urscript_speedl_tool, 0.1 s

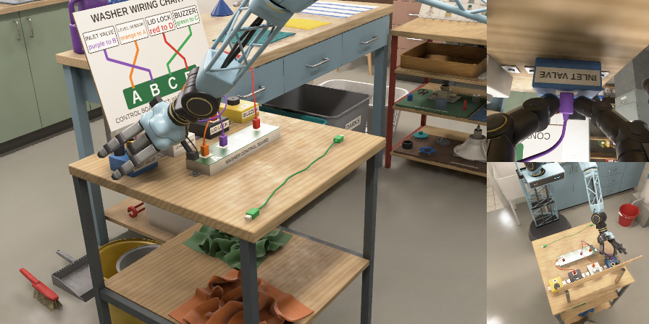R -274 557 1333, -62 63 47, -60 1 -80, 15, tips 0 -22 176, 30 95 176, 0 17 178, -30 94 176. Base. Camera 619, -2 41 91, 100 5 0

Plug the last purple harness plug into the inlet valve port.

speedl(in_tool([0.000, 0.000, 0.000, 0.00, 0.00, 0.00]), a=5)
rq_move(213)
set_thumb([0.000, -0.034, 0.000])
set_index([0.000, 0.071, -0.040])
set_middle([0.000, 0.042, 0.000])
set_ring([0.000, 0.075, -0.045])
set_base([0.000, 0.000, 0.00])
